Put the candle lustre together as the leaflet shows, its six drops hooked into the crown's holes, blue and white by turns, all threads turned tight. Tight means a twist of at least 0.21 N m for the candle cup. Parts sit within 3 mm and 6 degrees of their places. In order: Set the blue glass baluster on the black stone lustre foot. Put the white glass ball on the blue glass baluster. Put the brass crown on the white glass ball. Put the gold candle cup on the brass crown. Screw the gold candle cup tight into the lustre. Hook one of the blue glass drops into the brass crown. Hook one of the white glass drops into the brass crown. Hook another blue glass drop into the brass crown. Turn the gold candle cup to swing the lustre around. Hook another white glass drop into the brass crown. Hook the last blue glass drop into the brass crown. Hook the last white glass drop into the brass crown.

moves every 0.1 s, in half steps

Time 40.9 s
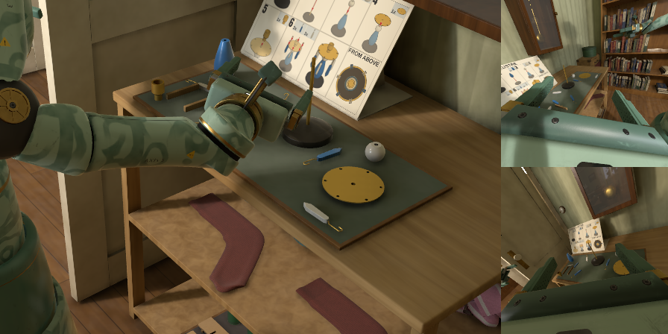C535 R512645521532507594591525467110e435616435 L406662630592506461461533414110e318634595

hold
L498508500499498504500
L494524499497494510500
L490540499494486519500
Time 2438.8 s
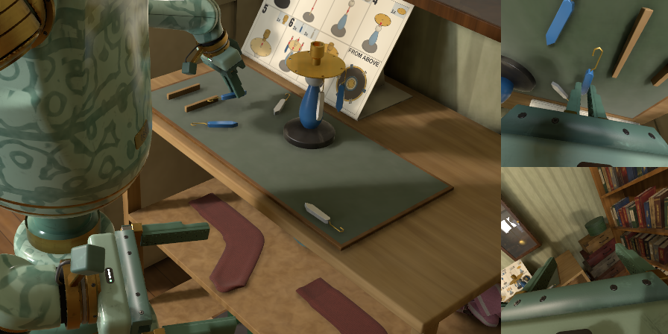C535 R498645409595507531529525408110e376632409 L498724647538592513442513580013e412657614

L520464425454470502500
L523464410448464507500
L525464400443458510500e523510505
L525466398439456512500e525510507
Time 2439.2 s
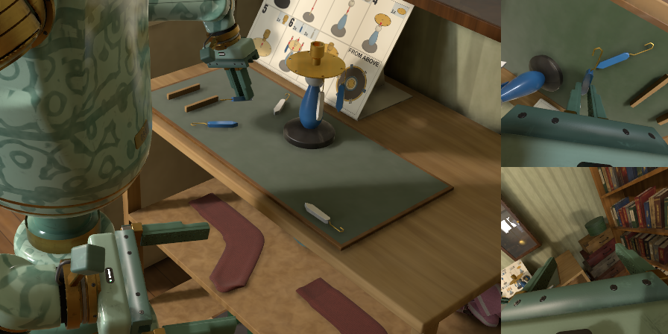C535 R498645409595507531529525408110e376632409 L503716628534593488422535552013e415659614

L523468402439456514500e524506511
L522470408442456516500e522504513
L521470415444456515500e517504508
L520472423444454515500e512508498
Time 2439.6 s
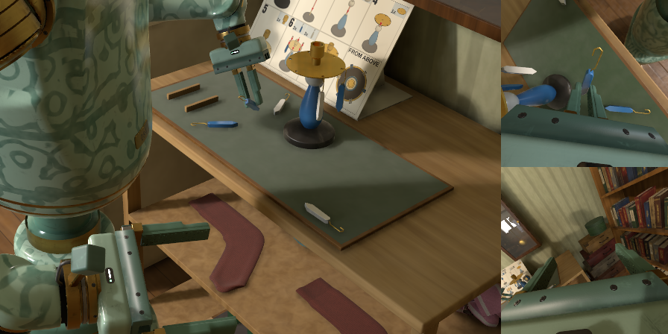C535 R498645409595507531529525408110e376632409 L508710610532586461408538508013e419660616

L519472433443454513500e507510489
L519474447443452511500e497510480
L517478461442450508500e490512471
L517482478444452505500e487514465
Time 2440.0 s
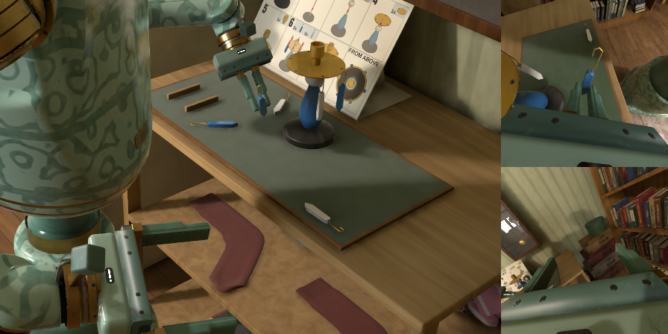C535 R498645409595507531529525408110e376632409 L511705600544569442411525463013e419662612

L517484492446454503500e491514463
L525486507450462503500e503512473
L531492518458468501500
L540500529468478502500
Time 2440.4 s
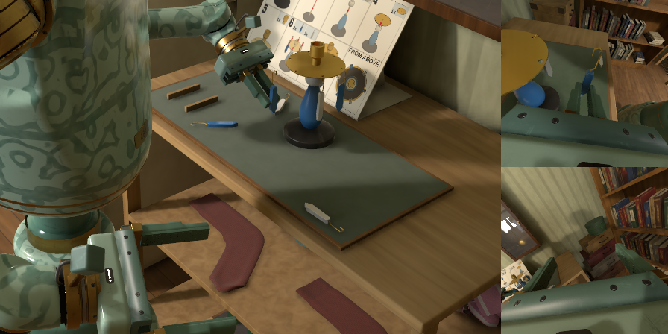C535 R498645409595507531529525408110e376632409 L517703601559549436424506435013e419665607

L543504535478486501500
L536504530488492500500
L525502521496496501500
L512500513
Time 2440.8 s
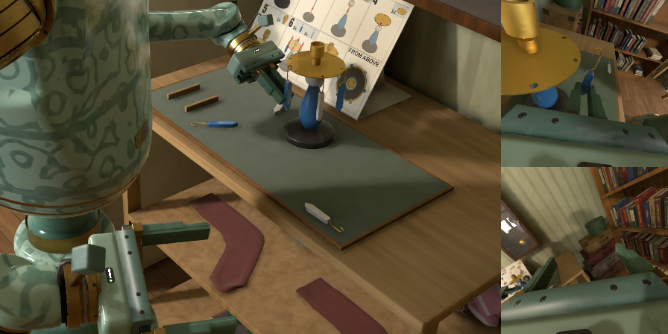C535 R498645409595507531529525408110e376632409 L524704607561544435427500431013e426666611

L505500505
hold
hold
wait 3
L505500507
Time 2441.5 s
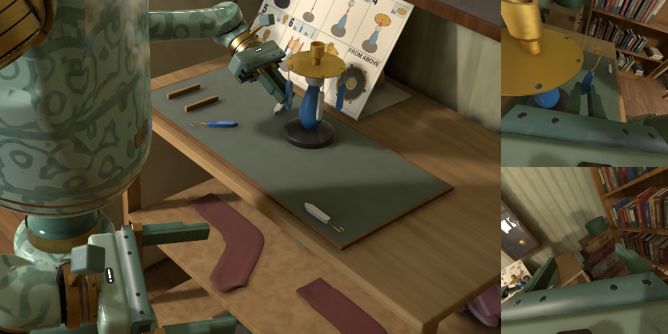C535 R498645409595507531529525408110e376632409 L524704607561544435427500431013e427666611

L510498515
L512500515
L508502511
L505506507
